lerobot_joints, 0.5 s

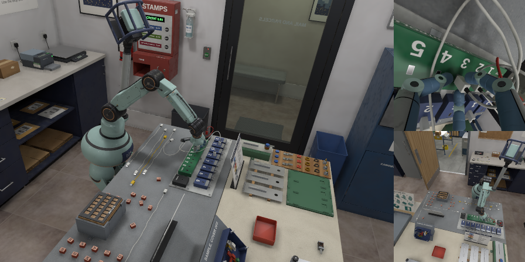R joints 3 33 94 34 54 -114, 513 80 939, -2 45 -89, 3 89 45, 23, tips 0 -20 146, 17 8 146, -17 9 146. Torso joints 274. Base. Camera 885 -1425 2023, -21 82 -53, 95 30 8
{"j1.pos": 3.5, "j2.pos": 32.8, "j3.pos": 93.7, "j4.pos": 34.1, "j5.pos": 54.1, "j6.pos": -114.4, "grip.pos": 16, "thumb_x.pos": 0.0, "thumb_y.pos": -20.0, "thumb_z.pos": 146.2, "index_x.pos": 17.5, "index_y.pos": 8.1, "index_z.pos": 145.9, "middle_x.pos": -17.2, "middle_y.pos": 9.2, "middle_z.pos": 146.0, "t1.pos": 274.2, "forward.pos": 0.0, "left.pos": 0.0, "turn_left.pos": 0.0}

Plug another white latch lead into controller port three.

{"j1.pos": 0.4, "j2.pos": 30.7, "j3.pos": 94.1, "j4.pos": 26.1, "j5.pos": 51.5, "j6.pos": -106.1, "grip.pos": 20, "thumb_x.pos": 0.0, "thumb_y.pos": -21.8, "thumb_z.pos": 146.6, "index_x.pos": 19.0, "index_y.pos": 11.5, "index_z.pos": 146.4, "middle_x.pos": -19.8, "middle_y.pos": 11.7, "middle_z.pos": 146.3, "t1.pos": 274.3, "forward.pos": 0.2, "left.pos": 0.1, "turn_left.pos": 0.0}
